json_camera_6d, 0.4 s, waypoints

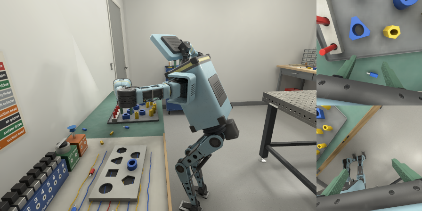R 183 -359 1603, 4 94 33, 49 -30 82, 110. L -228 52 1235, 5 94 33, 96 5 -29, 64. Base. Camera 528, -4 -94 -33
{"right": {"position": [0.183, -0.359, 1.603], "rotation": [-0.868, -0.132, 0.478, 0.495, -0.301, 0.815], "gripper": 0.110}, "left": {"position": [-0.228, 0.052, 1.235], "rotation": [0.287, -0.328, 0.900, 0.957, 0.052, -0.286], "gripper": 0.064}, "base": [0.000, 0.000, 0.000]}

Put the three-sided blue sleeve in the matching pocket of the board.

{"right": {"position": [0.184, -0.359, 1.603], "rotation": [-0.868, -0.132, 0.478, 0.495, -0.300, 0.816], "gripper": 0.110}, "left": {"position": [-0.244, 0.027, 1.306], "rotation": [0.310, -0.331, 0.891, 0.950, 0.068, -0.305], "gripper": 0.064}, "base": [0.000, 0.000, 0.000]}
